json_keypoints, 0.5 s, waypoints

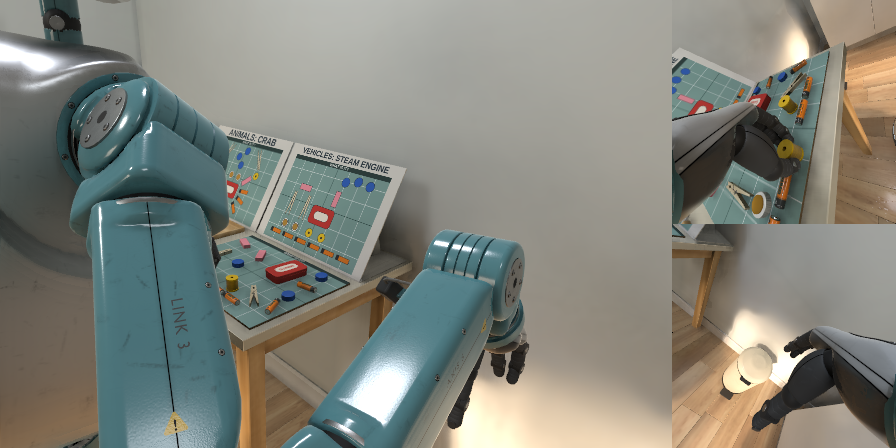R 351 -444 884, 0 0 -100, 100 0 0, 96, tips 15 -12 123, 21 106 124, 4 106 125. L 361 267 768, 0 0 -100, -72 70 0, 22, tips 15 -28 124, 24 -65 125, 6 -64 125. Base. Camera -80 -613 1242, 67 66 -34, 71 -70 4
{"right": {"points": [350.4, -444.2, 1004.4, 292.6, -444.3, 884.3, 408.6, -444.3, 884.5], "thumb": [15.0, -11.9, 123.1], "index": [21.2, 105.6, 124.3], "middle": [4.0, 106.2, 125.3]}, "left": {"points": [360.8, 266.4, 888.2, 346.0, 281.2, 768.1, 376.3, 252.0, 768.2], "thumb": [15.3, -27.7, 123.9], "index": [24.0, -65.2, 125.4], "middle": [6.3, -64.3, 125.0]}, "base": [0.0, 0.0, 0.000]}

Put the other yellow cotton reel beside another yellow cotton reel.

{"right": {"points": [350.6, -444.3, 1004.2, 292.8, -444.4, 884.1, 408.8, -444.4, 884.3]}, "left": {"points": [360.7, 266.6, 905.2, 351.9, 275.8, 785.2, 370.3, 257.9, 785.2], "thumb": [16.8, -42.3, 119.9], "index": [22.9, -57.2, 122.8], "middle": [6.3, -57.6, 122.7]}, "base": [0.0, 0.3, 0.000]}
